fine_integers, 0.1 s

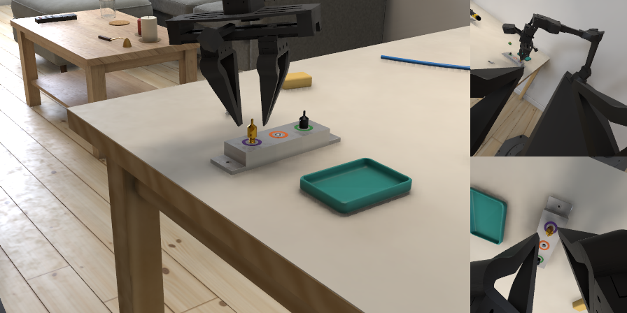R 463 -152 52, 7 -13 -99, -63 76 -14, 26. L 241 154 225, 33 -94 -12, -89 -35 29, 66. Camera 132 -674 275, 47 79 -40, 86 -51 0
46293,-15178,5180,-10522,29307,-2243,2563,24090,15391,22548,16483,-8341,11820,6600

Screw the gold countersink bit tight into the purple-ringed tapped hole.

46305,-15238,4648,-13548,28348,-794,2563,24097,15389,22545,16481,-8326,11830,6600
